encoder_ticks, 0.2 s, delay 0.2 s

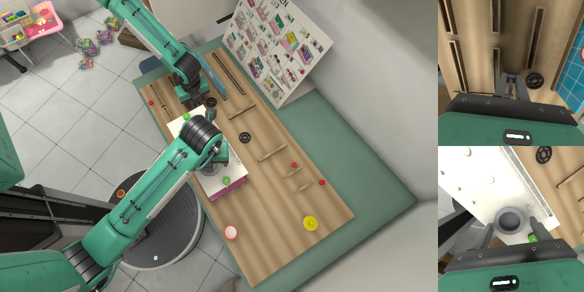R joints -10 -3 -13 112 -5 -103 135, 382 -152 957, 0 1 -100, 83 -56 0, 80. L joints 54 22 -109 78 58 -55 -29, 485 109 842, 0 0 -100, 98 -18 0, 19. Torso joints 940. Base. Camera 320 -348 1620, 16 32 -93, 81 -58 -6
1936,2016,1901,3322,1994,881,3587,80,2661,2302,813,2931,2708,1424,1720,19,940,0,0,2048

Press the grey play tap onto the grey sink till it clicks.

2040,2071,1947,3286,2074,824,3486,64,2754,2351,818,3098,2733,1335,1753,0,940,0,0,2048
